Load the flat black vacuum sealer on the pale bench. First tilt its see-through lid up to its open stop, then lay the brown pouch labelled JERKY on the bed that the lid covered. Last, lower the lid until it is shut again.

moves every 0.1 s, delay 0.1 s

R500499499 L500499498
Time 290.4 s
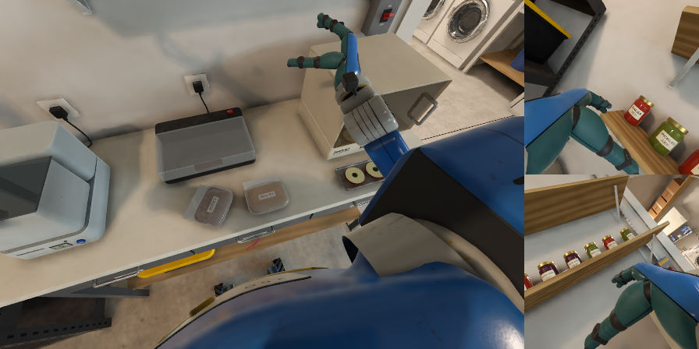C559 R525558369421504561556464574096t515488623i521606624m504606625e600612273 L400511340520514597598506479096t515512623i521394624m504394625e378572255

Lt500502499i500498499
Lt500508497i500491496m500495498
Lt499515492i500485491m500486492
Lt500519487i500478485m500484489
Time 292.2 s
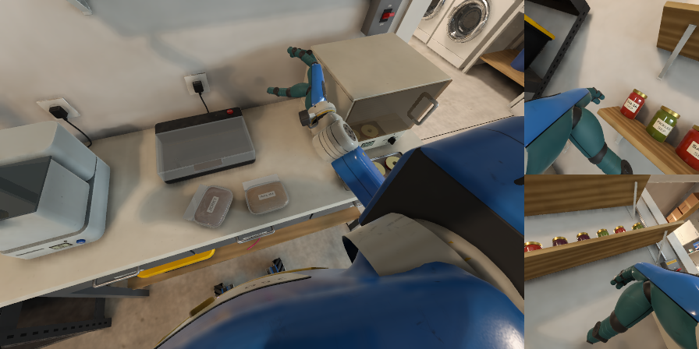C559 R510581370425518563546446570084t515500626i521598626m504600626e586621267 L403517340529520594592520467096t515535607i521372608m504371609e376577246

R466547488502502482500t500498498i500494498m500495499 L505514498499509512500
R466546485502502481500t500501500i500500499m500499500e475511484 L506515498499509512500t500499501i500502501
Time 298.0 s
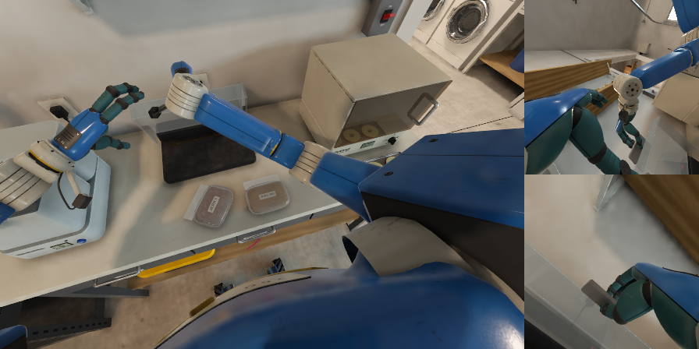C559 R445600388487587548476450583008t516536623i521559624m504559625e533603318 L430585335538551577445579474096t515524616i521381615m504380616e370571217

R494491537495500499500e482471517 L521534492501511518500t500501500i500497499m500498500
R496495528496500499500e488476513 L521535491500511518500t500497502i500500501m500501500
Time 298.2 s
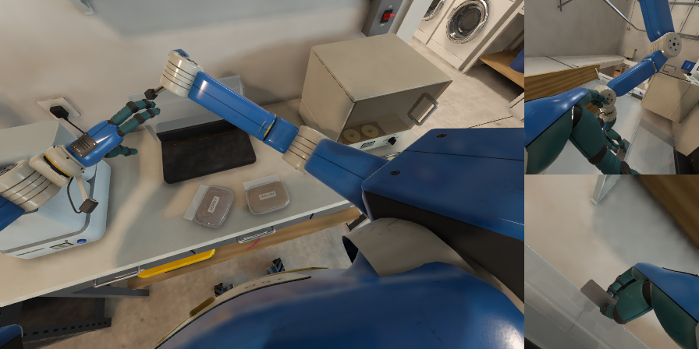C559 R442598398488590542475456586009t516536623i521559625m504559625e527593324 L434594333536556574432570480096t515524616i521382616m504381617e369568220

R499497519e492482510 L522535490500511518500t500500501i500501502m500502502
R501497515499501500500 L522536489500511517500t500498501i500502501m500501501
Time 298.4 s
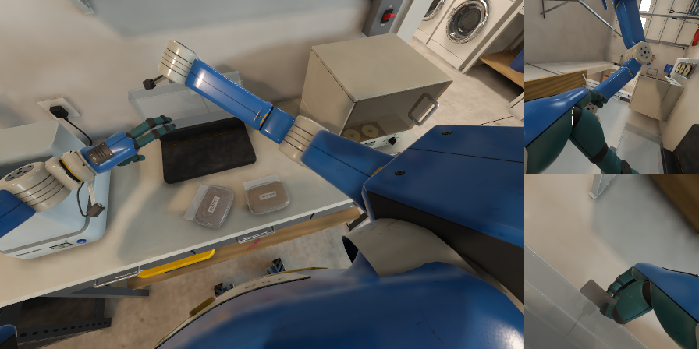C559 R441597401489591540475458587009t516536623i521559625m504560625e527591325 L437600332535559572425564485096t515523617i521381616m504381617e369567222

R502498512499501500500 L521537488500511517500t500501500i500503501m500502502
R502498511 L520539488500511517500t500498501i500503502m500501500
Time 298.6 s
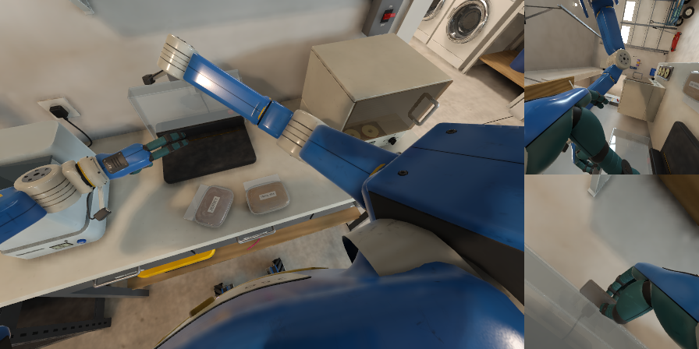C559 R440597404489592539475460588009t517535623i521559625m504560626e525587327 L442610329533564570415552492096t515522617i521383617m504382618e369565227

R502498509500500500500 L520541487500511517500t500494502i500505503m500502500
R503499508t499508498i500496499m501496498 L520541487499512517500t501500500i500499499m500501500
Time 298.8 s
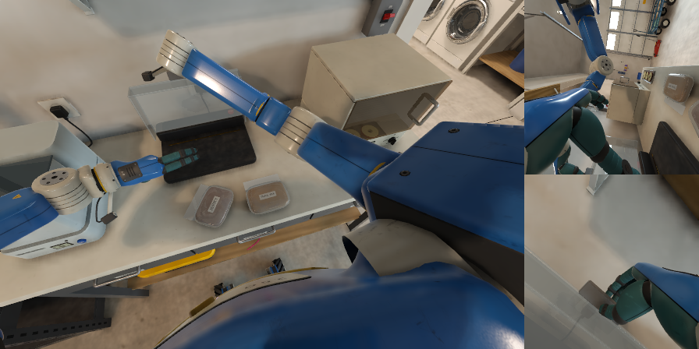C559 R440597405489592538475460588010t517533624i521558624m504558625e524586328 L444616328531566568411545498096t515522618i521384618m504383618e369565230

R503500507t500504499i500499500m500499500 L520542488499512517500t500502499i500499499m500500501
R503500506t500501499i500502500m500502500 L518542489499512517500
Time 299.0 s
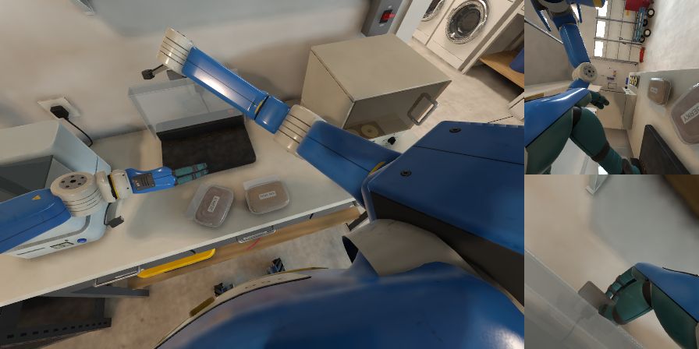C559 R439597406489592538475461588011t517532624i521558624m504558625e523585328 L449627324528571565405531507096t516521618i521385618m504383618e370564237

R504499504t500499499i500505500m499505500 L518542487500512517500
R504499502t499499499i500507500m500507500 L517541487500511517500
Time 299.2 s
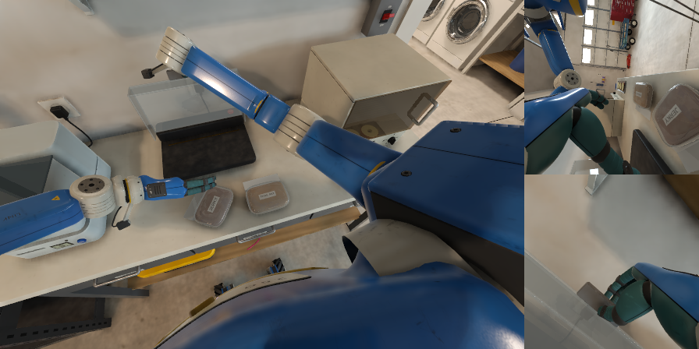C559 R439596406489592538475460588015t517528625i521559624m504559625e523585328 L451634322526573563404523513096t515522617i521384618m504383619e370563240

R504499501t498499499i500507501m500509500 L517539487499511516500
R503498499t497498499i500505501 L515534489499510514500
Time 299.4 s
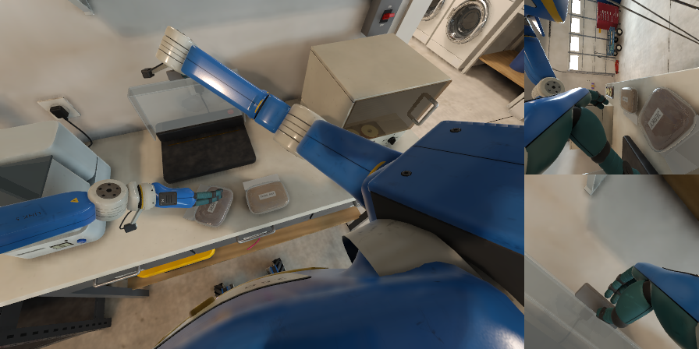C559 R440596406489592538475460588024t517526624i521564625m504565625e523585328 L455644318522576561403509522096t515522617i521384618m504383619e373561250

Rt497499500i500503501 L511524491499507510500
Rt498499500i500502500 L507515493500504507500
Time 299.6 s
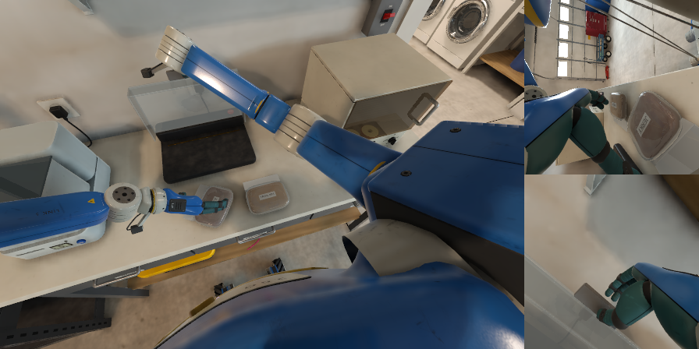C559 R440596405489592539475460588028t515524624i521567625m504568625e523585327 L457650316519578560404502528096t515522617i521384618m504383619e375560256

R502499498 L504506496
Ri500501500 L502501497500501501500
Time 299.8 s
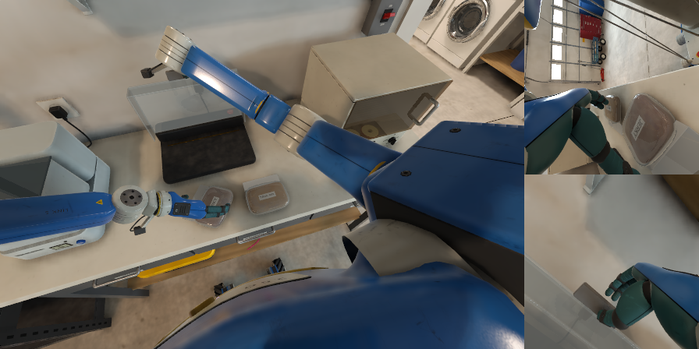C559 R440596405489592539475460588029t515524624i521567625m504569625e523585327 L457652315518578560404500529096t515522617i521384618m504383619e376559257

Rt500501500
hold
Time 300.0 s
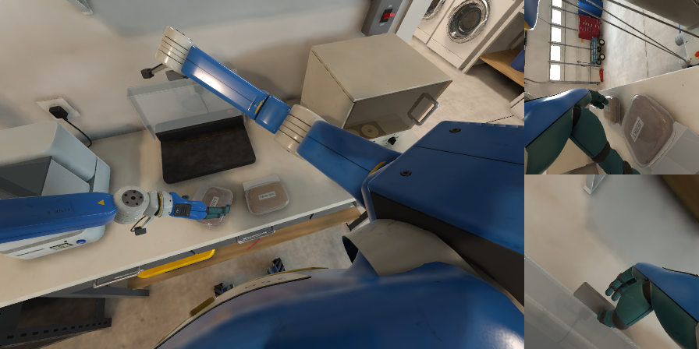C559 R440596405489592539475460588029t514524624i521568625m504569625e523585327 L457652315518578560404499529096t515522617i521384618m504383619e376559258

hold
L502503501
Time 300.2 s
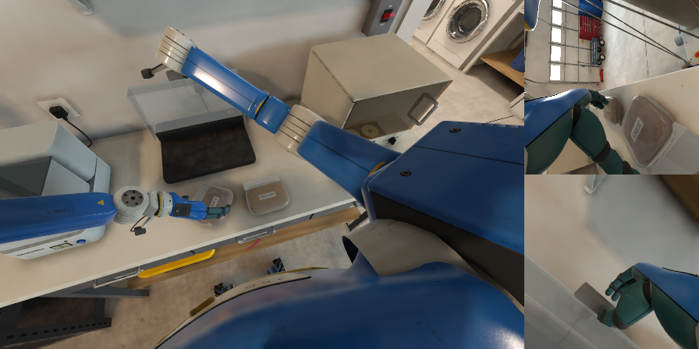C559 R440596405489592539475460588029t515525624i521568625m504569625e523585327 L457652315518578560404500530096t515522617i521384618m504383619e377559258

L503509502
L504517504
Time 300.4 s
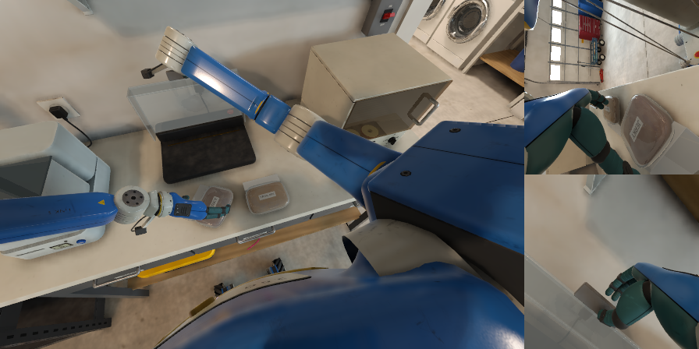C559 R440596405489592539475460588029t515525624i521568625m504569625e523585327 L457654316518578560405500530096t515522617i521384618m504383619e377561258

L504524506
L504525506
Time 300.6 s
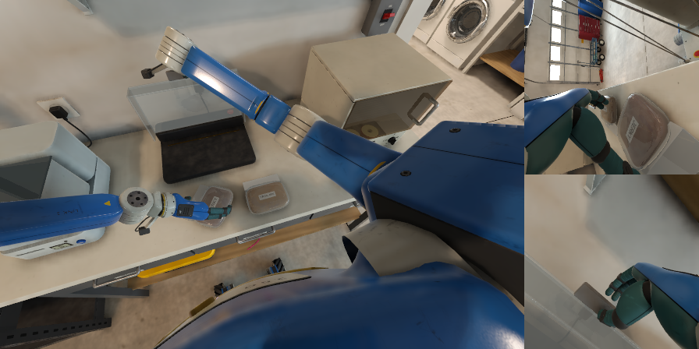C559 R440596405489592539475460588029t515525624i521568625m504569625e523585327 L458658317518578560405500530096t515522617i521384618m504383619e378566259

L503523504
L502519502
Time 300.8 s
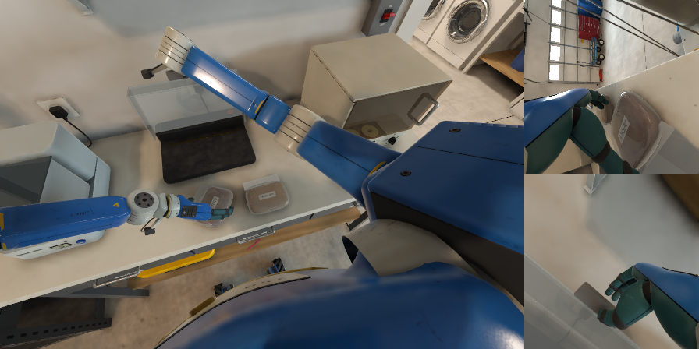C559 R440596405489592539475460588029t515525624i521568625m504569625e523585327 L459663318518578559405500530096t515522617i521384618m504383619e380570259

L502515501
L501510500
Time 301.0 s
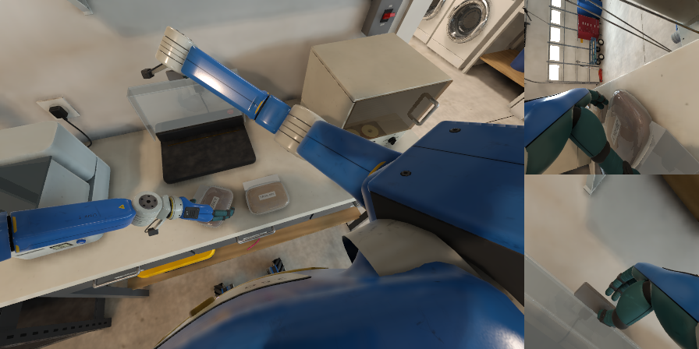C559 R440596405489592539475460588029t515525624i521568625m504569625e523585327 L459667318518578560405500530096t515522617i521384618m504383619e381574258

L501506500
hold
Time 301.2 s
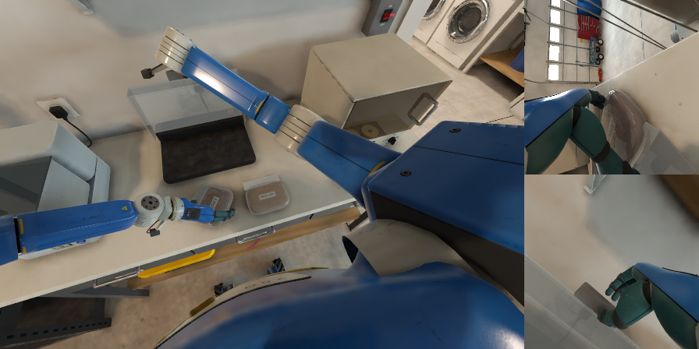C559 R440596405489592539475460588029t515525624i521568625m504569625e523585327 L458669319518578560404500530096t515522617i521384618m504383619e381575258

hold
hold
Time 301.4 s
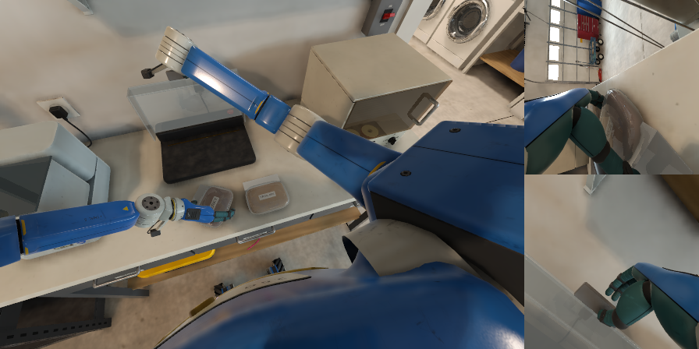C559 R440596405489592539475460588029t515525624i521568625m504569625e523585327 L459669319518578560404500530096t515522617i521384618m504383619e381576258

Lt500496503i500504503m500505504
hold
Lt500496502i500504503m500506503
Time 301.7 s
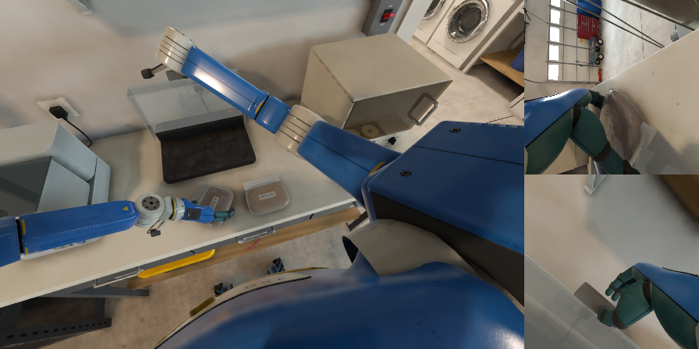C559 R440596405489592539475460588029t515525624i521568625m504569625e523585327 L459669319518578560404500530096t515520619i521387620m504386622e381576258

Li500505503m500507503
L501499500t500494503i500506503m500507502
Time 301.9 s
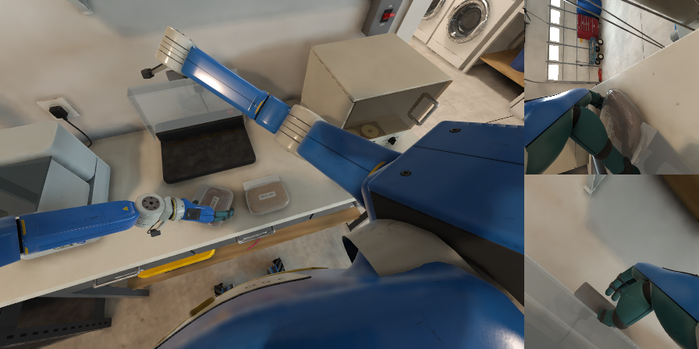C559 R440596405489592539475460588029t515525624i521568625m504569625e523585327 L459669319518578560404500530096t515518620i521388621m504389623e381576258

Lt500496502i500507503m500505502
Lt500496503m500505501
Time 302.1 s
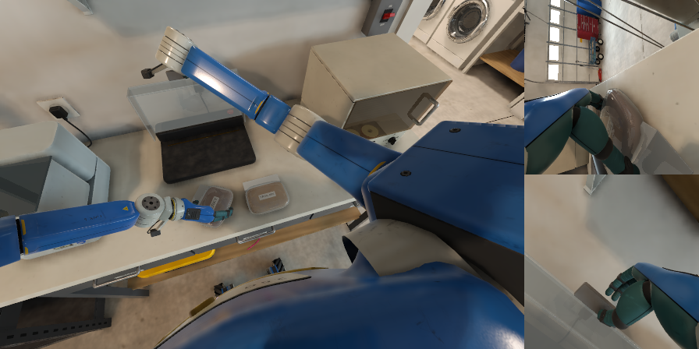C559 R440596405489592539475460588029t515525624i521568625m504569625e523585327 L459669319518578560404500530096t515515622i521393624m504394625e381576258

Lt500495502i500503501m500506500
Li500498499m500505500
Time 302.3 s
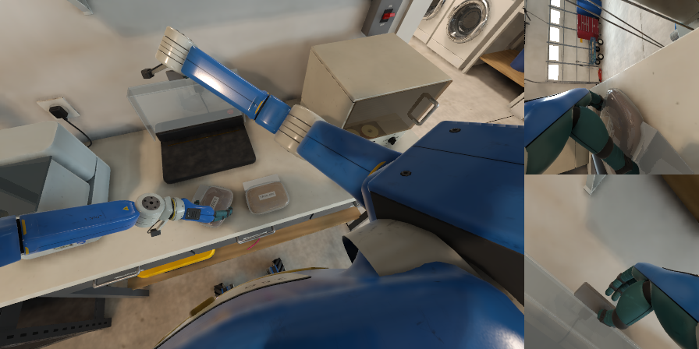C559 R440596405489592539475460588029t515525624i521568625m504569625e523585327 L459669319518578560404500530096t515514623i521395624m504397625e381576258

Lt501499500m500505500
Lm500506500
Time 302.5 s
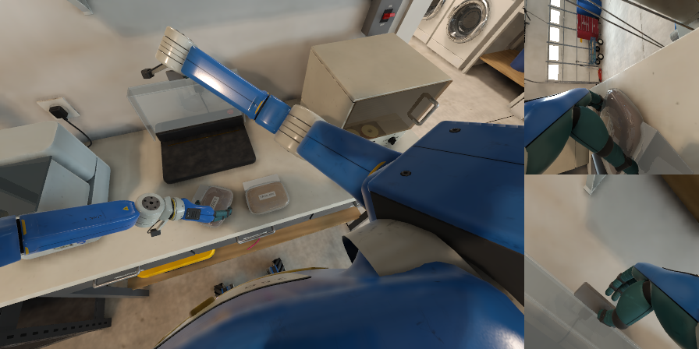C559 R440596405489592539475460588029t515525624i521568625m504569625e523585327 L459669319518578560404500530096t515512623i521394624m504399625e381576258

Lt500494502i500502501m500503501
Lt500481504i500511503m500505500
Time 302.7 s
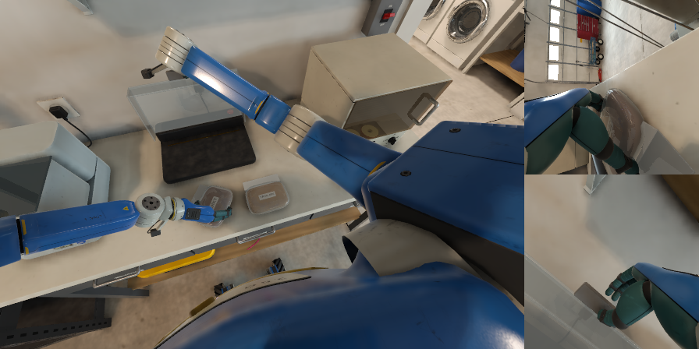C559 R440596405489592539475460588029t515525624i521568625m504569625e523585327 L459669319518578560404500530096t515512623i521393623m504402625e381576258

Lt500467504i500519504m500508500
Lt501467504i500518503m500512500
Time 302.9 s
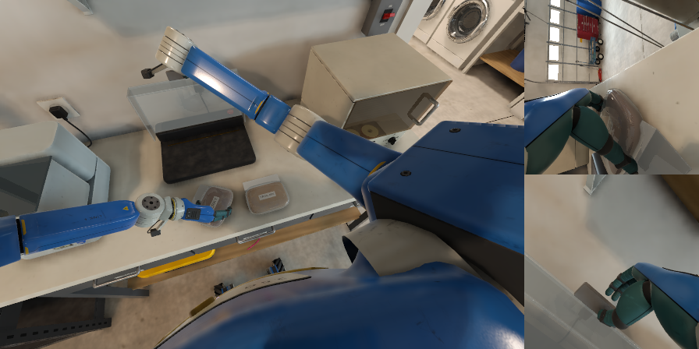C559 R440596405489592539475460588029t515525624i521568625m504569625e523585327 L458669319518578560404499529096t514510623i521397625m504400625e381576258

Lt503465503i499520504m500518499
L502496499i499520504m500519499
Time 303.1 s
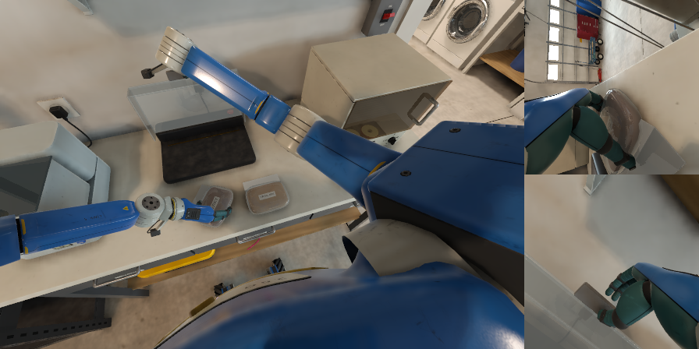C559 R440596405489592539475460588029t515525624i521568625m504569625e523585327 L459669319518578560405500530087t514503626i521400625m504401625e381576258

L501491499t501471502
L501481500m500515499
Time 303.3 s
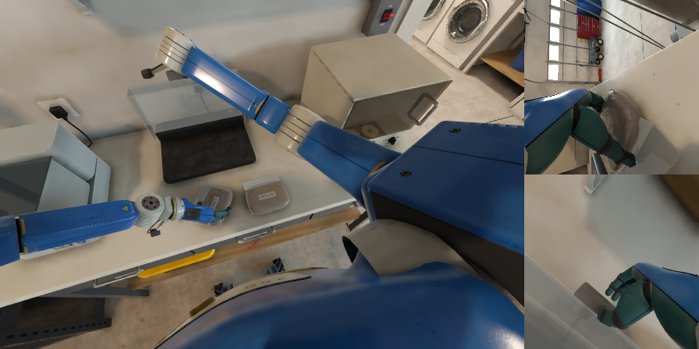C559 R440596405489592539475460588029t515525624i521568625m504569625e523585327 L459668319518578560404500530083t516502626i521403627m504405625e381574258

L501471500
L501468499
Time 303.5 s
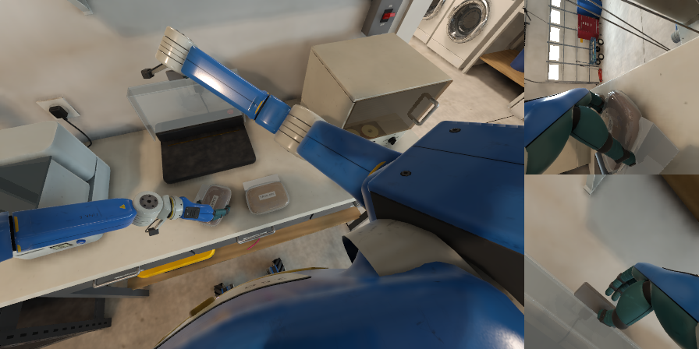C559 R440596405489592539475460588029t515525624i521568625m504569625e523585327 L459664319518578560404500530080t515501626i520404627m504407626e381573259

L501474499
L501484499
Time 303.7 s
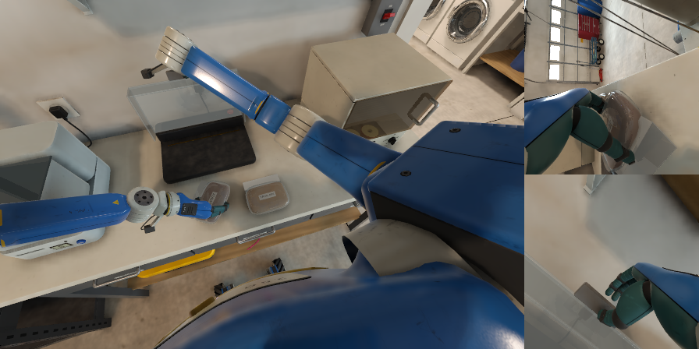C559 R440596405489592539475460588029t515525624i521568625m504569625e523585327 L458658319518578560404499530077t515499626i520406627m504408625e379565260

L502492499
hold
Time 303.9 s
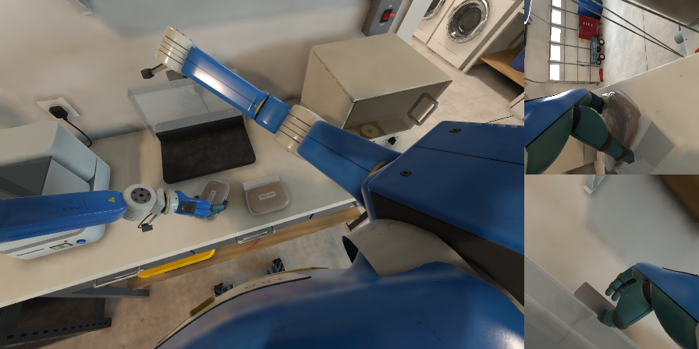C559 R440596405489592539475460588029t515525624i521568625m504569625e523585327 L459656319518578560404500530076t515498627i520406627m504408625e379564260

Lt499476500m501510499
Lt499475499i500514501m501512499
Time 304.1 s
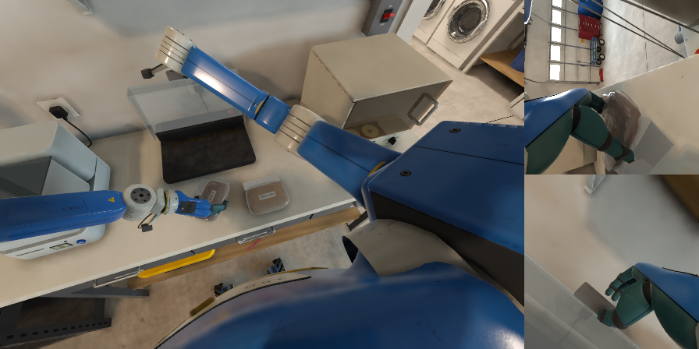C559 R440596405489592539475460588029t515525624i521568625m504569625e523585327 L459656318518578560404500530075t515497627i520407627m504408625e379563260

L501498501
L500498506500498500500
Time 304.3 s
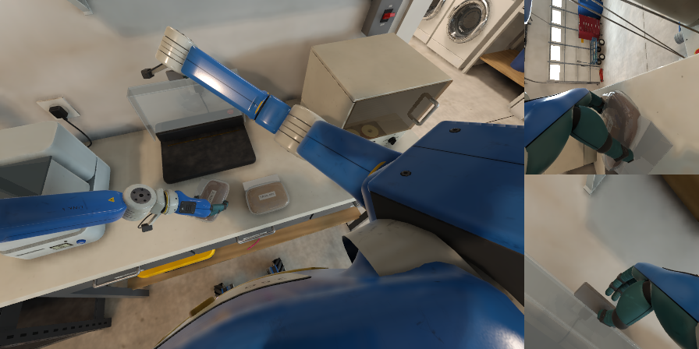C559 R440596405489592539475460588029t515525624i521568625m504569625e523585327 L459656319518578560404500530073t515497626i521409628m504409626e379563260

L500497513500496500500t500474499i500511501
L499496526500492500500
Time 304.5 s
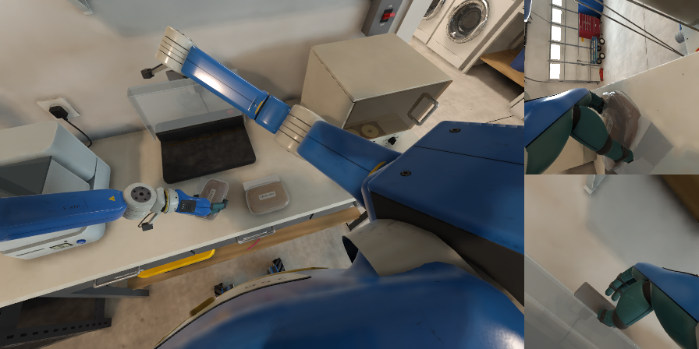C559 R440596405489592539475460588029t515525624i521568625m504569625e523585327 L458656320517578560404500528072t514497626i521410628m504410626e379563261

L499495538500489501500t500473499m500512499
L498495548500486501500
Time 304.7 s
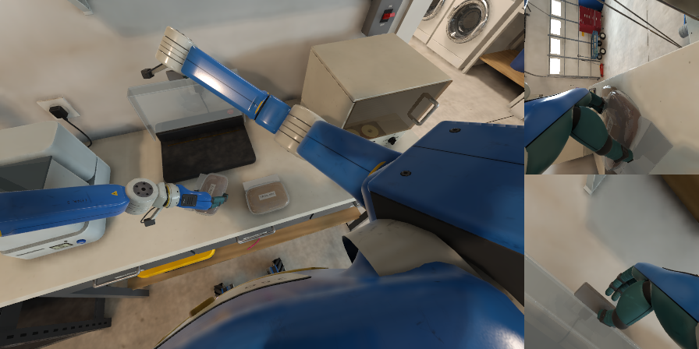C559 R440596405489592539475460588029t515525624i521568625m504569625e523585327 L458655326514578561402500522072t514497626i521409628m504409626e380563263

L498494554500485500500
L497494555500484500500
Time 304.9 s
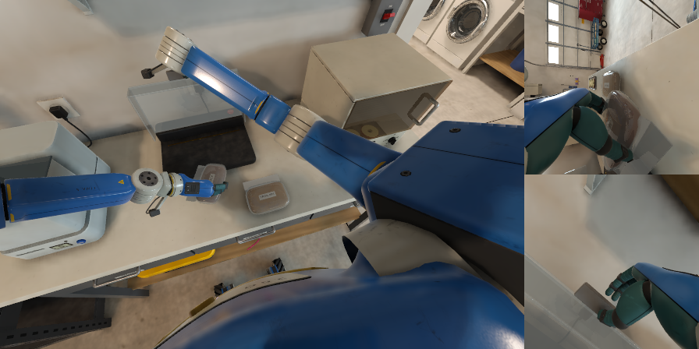C559 R440596405489592539475460588029t515525624i521568625m504569625e523585327 L457655336507579561401499513072t514496626i521409628m504410626e383562268

L497493556500484500500
L497493556501483501500
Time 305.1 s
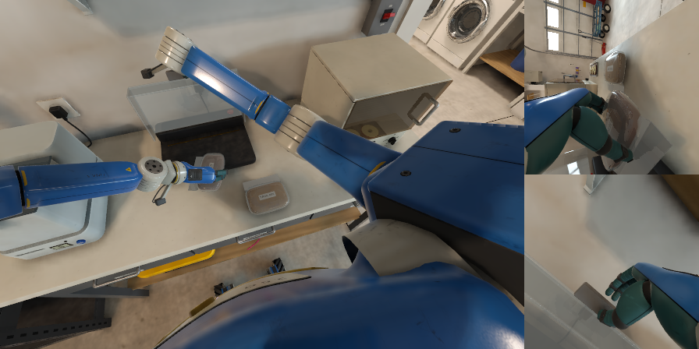C559 R440596405489592539475460588029t515525624i521568625m504569625e523585327 L456654347501579562400500502072t514496626i521409628m504410626e387562272

L497494555501484500500
L498497550501485500500
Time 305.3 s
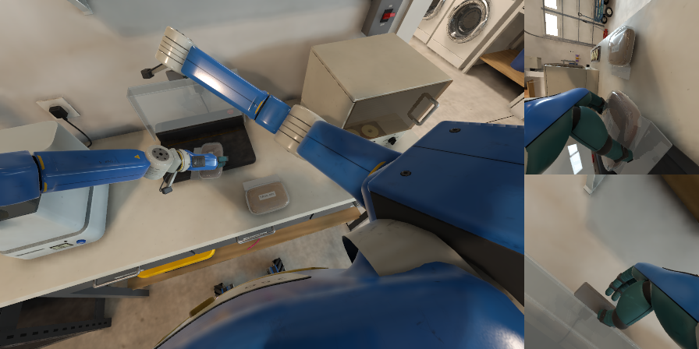C559 R440596405489592539475460588029t515525624i521568625m504569625e523585327 L455653362492578561401500488072t514496626i521409628m504410626e395561281

L498501543500487500500
L499508530500491501500
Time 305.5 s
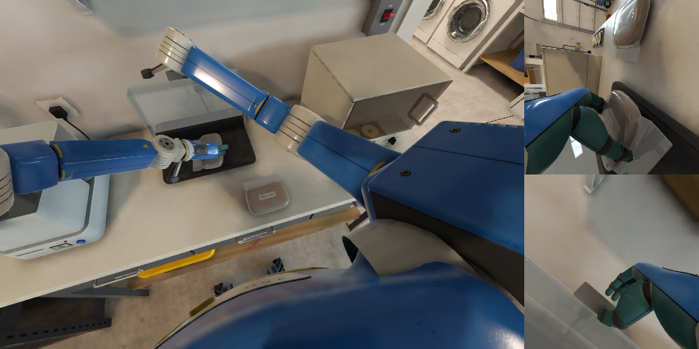C559 R440596405489592539475460588029t515525624i521568625m504569625e523585327 L454653371487579560402500479072t514496626i521409628m504410626e401562285

R501498498 L499513518500494501500
R501499496 L499515507
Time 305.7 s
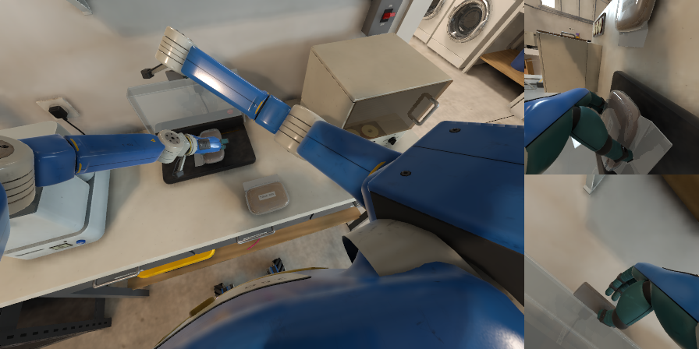C559 R440596405489592539475460588029t515525624i521568625m504569625e523585327 L453655375484579560403499475072t514496626i521409628m504410626e403563286

R502501494t501500500 L499513501
R502502493 L500509498501500500500
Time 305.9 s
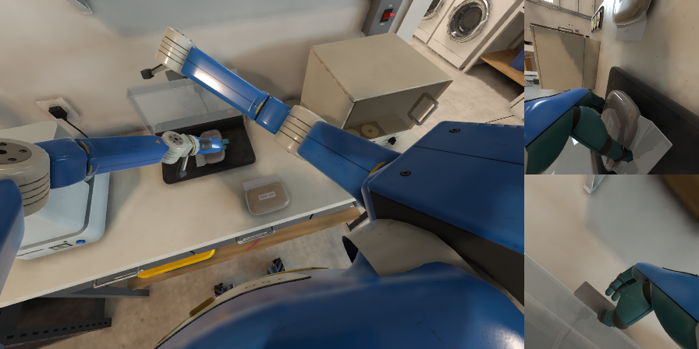C559 R440596405489592539475460588029t515525624i521568625m504569625e523586327 L453659376483579559404499473072t514496626i521409628m504410626e406566287

R502502493 L501505498
L501501499
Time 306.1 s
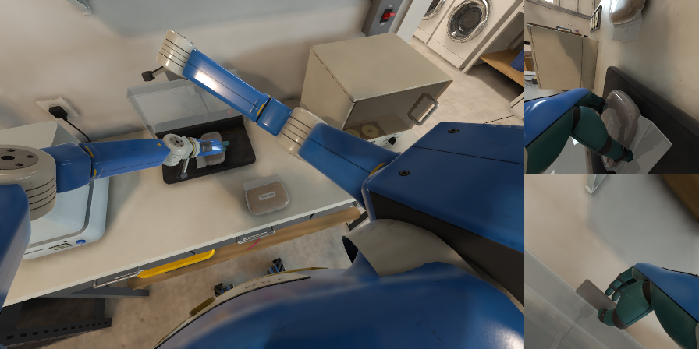C559 R440597403489592539475460588027t515527624i521568625m504569625e524587326 L453661376483578560404499473072t514496626i521409628m504410626e407569286

Rt500498501
R501500499
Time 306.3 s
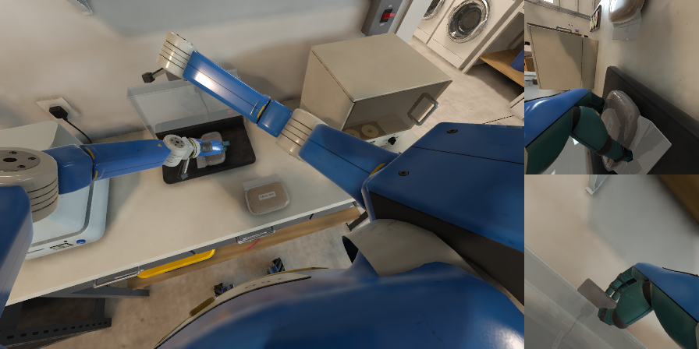C559 R440597403489592539475460588026t516528624i521568625m504569625e524587327 L453661376483578560404500473071t514496626i521409628m504410626e407570286

Rt499501501i500495500m500496500 Lt501481500i500509501m500509500
Rt500502500 Lt500494500i500503500m500503500
Rt500503500i500495500m500496500 Lt500501500i500499500m500499500
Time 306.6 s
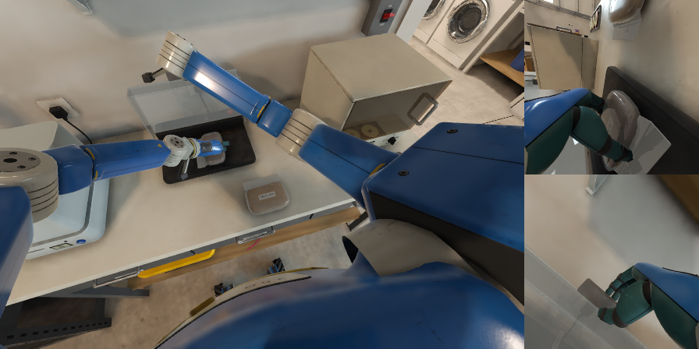C559 R440597403489592539475460588025t515528624i521567625m504568625e524587327 L453661376483578560404500473072t514496626i520409628m504410626e407570286

Rt500503500i500495500m500495500 Lt500503500i500497500m500497500
Rt500503500i500500499 Lt500503500i501495500m500495500
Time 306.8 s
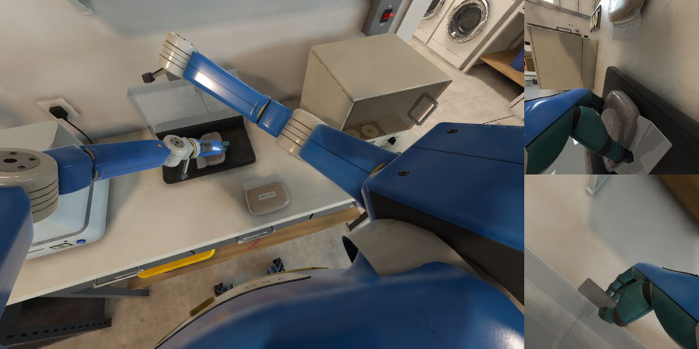C559 R440597403489592539475460588019t515531624i521564626m504565625e524587327 L453661376483578560404500473076t514499626i520408627m504408626e407570286

Rt500503500i500501500m501500500 Lt500516494i501481492m500478495
Rt500503500m500502500 Lt501526488i501475487m500476493
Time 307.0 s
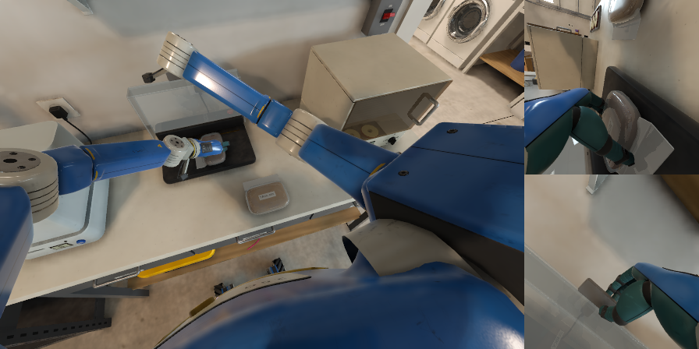C559 R440597403489592539475460588015t516532624i521563625m504563625e524587326 L453661376483578560404500473083t514502626i521403627m504405626e407570286

Rt500503500 Lt499523489i500479489m500482494
Rt499503500 Lt500509496i500492496m500493497
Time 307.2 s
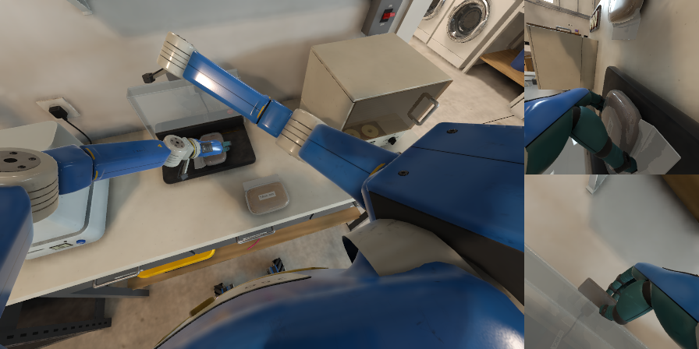C559 R440597403489592539475460588015t516534624i521564626m504564625e524587326 L453661376483578560404499473096t515519619i521386619m504387621e407570286

Rt499504500 Lt503500500i500501501
Rt500502499i500497499m500499499
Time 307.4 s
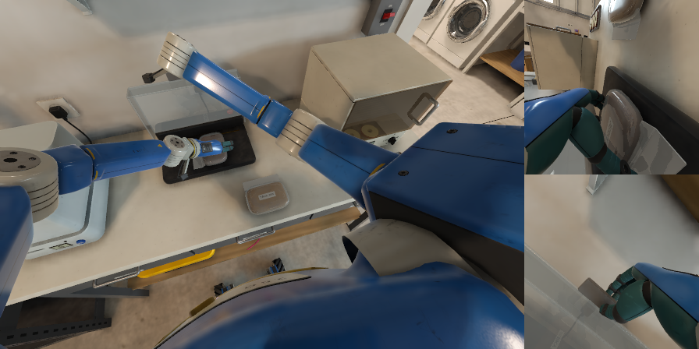C559 R440597403489592539475460588015t515535624i521564626m504565625e524587326 L453661376483578560404499473096t514525616i521381616m504383620e407570286

Rt501505498i500495498m500497499
Ri500495499 Lt500500501
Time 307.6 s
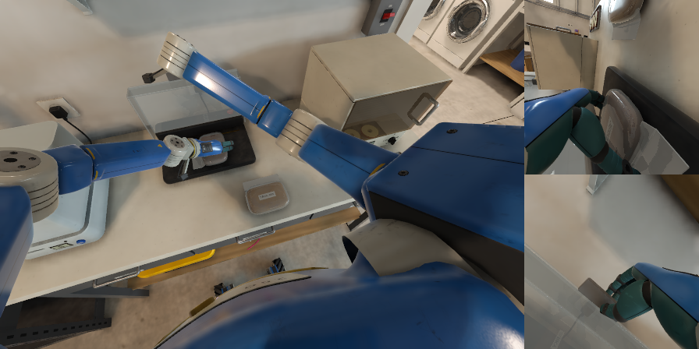C559 R440597403489592539475460588013t515536624i521563625m504564625e524587326 L453661376483578560404499473096t517523617i521383618m504383619e407570286

Rt501506498i500495499
Rt500507498m500498500 Lt498500500
